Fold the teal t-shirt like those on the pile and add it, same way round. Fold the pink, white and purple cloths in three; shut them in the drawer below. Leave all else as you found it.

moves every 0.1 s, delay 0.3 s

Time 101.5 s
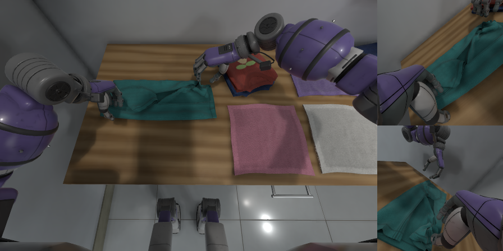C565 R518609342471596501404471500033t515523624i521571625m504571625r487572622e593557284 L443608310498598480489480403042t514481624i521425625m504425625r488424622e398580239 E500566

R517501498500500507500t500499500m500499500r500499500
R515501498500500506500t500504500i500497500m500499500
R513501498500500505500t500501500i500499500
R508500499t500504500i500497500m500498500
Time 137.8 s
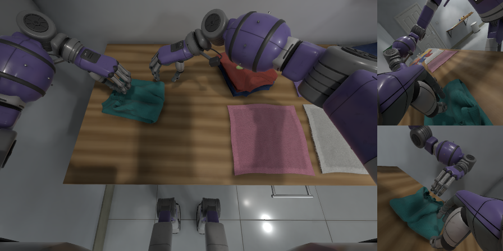C565 R481608341471596498405471494040t515519624i521574625m504574625r487575622e569557295 L447605327525597494406526522005t515462623i521442625m504441625r487441621e402570268 E500566

R493517501e488505500 L501509499
R494516501 L500508500
R496514501 L500507500
R497513500 L500507500
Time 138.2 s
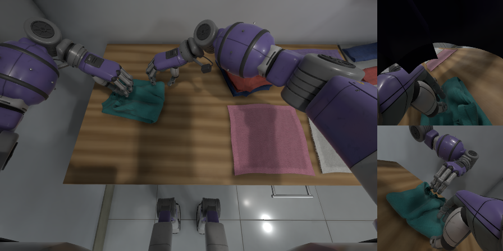C565 R477615343471596498405471494040t515519624i521574625m504574625r487575622e562561295 L447609327525597494406526522008t515464624i521442625m504441626r487441621e403571267 E500566

R499508500 L499505498
L496502497
L494501496
L494502496
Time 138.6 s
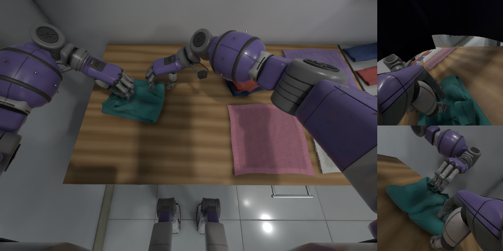C565 R475621343471596498405471494040t515519624i521574625m504574625r487575622e558563295 L447612326525597494406526522008t515464624i521442625m504441626r487441621e404572267 E500566

L493502496
L493502495
L492503495
Rt499499501 L491504495
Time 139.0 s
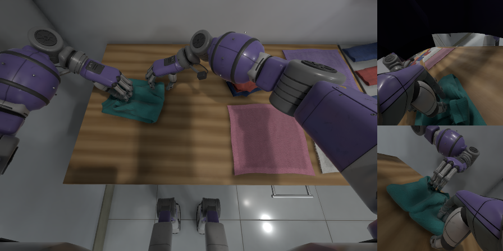C565 R475622343471596498405471494039t515520624i521574625m504574625r487575622e558563295 L445613325525597494406526522008t515464624i521442625m504441626r487441621e402572265 E500566

L490504495
L491504495
L491504495
Rt499498500 L490505495
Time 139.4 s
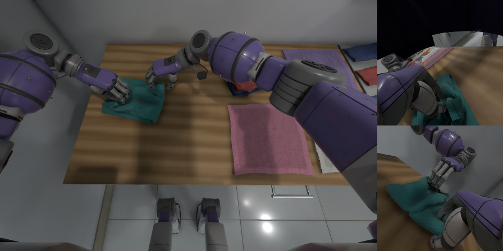C565 R475622343471596498405471494039t515520624i521574625m504574625r487575622e558563295 L442614323525597494406526522008t515464624i521442625m504441626r487441621e401572263 E500566

L489505495
L490505495
L490506495
L490506495
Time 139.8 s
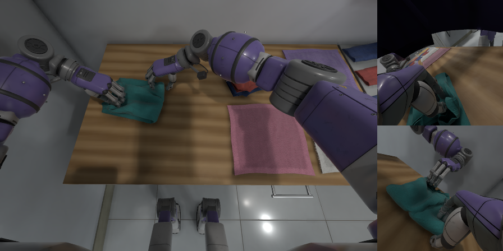C565 R475621343471596498405471494039t515520625i521574625m504574625r487575622e558563295 L438616321525597494406526522008t515464624i521442625m504441626r487441621e399572261 E500566

L489505496
L488505496
Rt499498500 L487504497
L486503498
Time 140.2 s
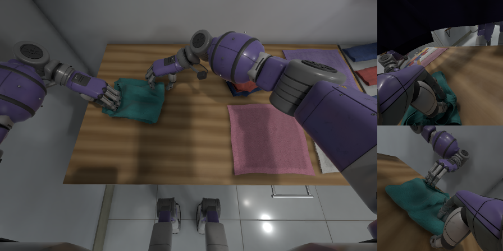C565 R475621343471596498405471494039t515520625i521574625m504574625r487575622e558563295 L434618319525597494406526522008t515464624i521442625m504441626r487441621e398572259 E500566

Rt499497500 L487502499
L489500500
L491495501
L493489501
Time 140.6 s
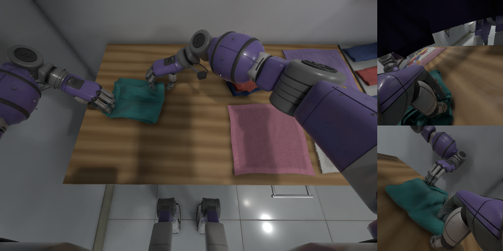C565 R475621343471596498405471494039t515520624i521574625m504574625r487575622e558563295 L428619317525597494406526522008t515464624i521442625m504441626r487441621e396571258 E500566

L495483502
L496479503
L498478503
L499481502
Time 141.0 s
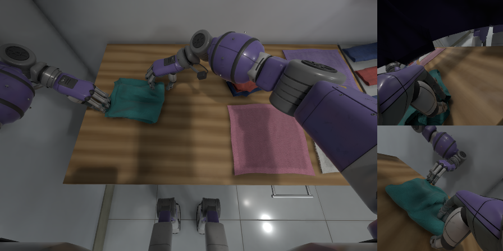C565 R475621343471596498405471494040t515519624i521574625m504574625r487575622e558563295 L424618317525597494406526522008t515464624i521442625m504441626r487441621e395569258 E500566

L500488502
hold
hold
hold
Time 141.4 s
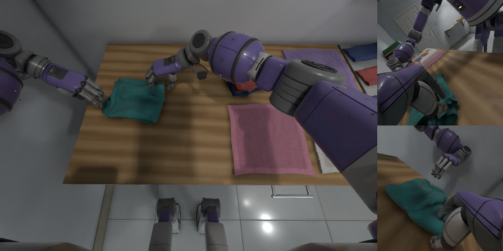C565 R475621343471596498405471494040t515519624i521574625m504574625r487575622e557563295 L423609318525597494406526522008t515464624i521442625m504441626r487441621e394567259 E500566

hold
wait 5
L500499500500497501500t500502500i500498500m500499500r500498500
L501498501500494501500t500503500i500497500m500498500
L502498502500492501500t500503500i500497500m500497500r500497500e494496492
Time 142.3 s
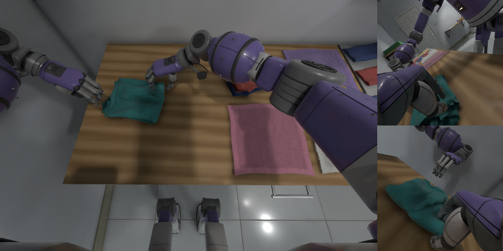C565 R475621343471596498405471494040t515519624i521574625m504574625r487575622e558563295 L423608319525597494406526522008t515464624i521442625m504441626r487441621e394566259 E500566

L503498502500492501500
L503498501499491502500t500503500i500497500m500497500r500497500
L503498501499490502500i500498500
L503498502500490502500t500504500i500497500m500497500r500497500
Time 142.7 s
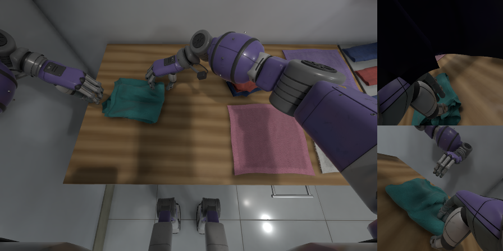C565 R475622343471596498405471494040t515519624i521574625m504574625r487575622e557563295 L424607319524597496404524514013t515467624i521439625m504439626r487438621e392566257 E500566

L503498502500489502500t500502500
L504497502500488502500t500503500i500496500m500497500r500497500
L505498501499488502500i500498500
L505497501499488503500t500504500i500497500m500496500r500496500
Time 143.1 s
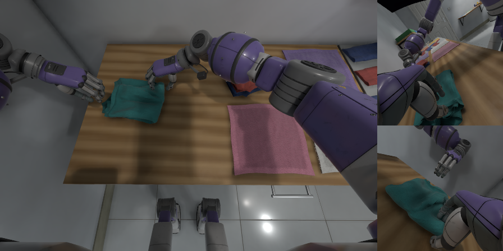C565 R475622343471596498405471494040t515519624i521574625m504574625r487575622e557563295 L425606320521598499402521500020t515471624i521436625m504436626r487435621e390565253 E500566

L506498501500487503500t500502500m500498500r500498500
L506498502500486502500t500504500i500496500m500496500r500497500
L506498501500487502500t500502500i500498500m500498500
Rt499497501 L506498501500486503500t500504500i500496500m500496500r500496500
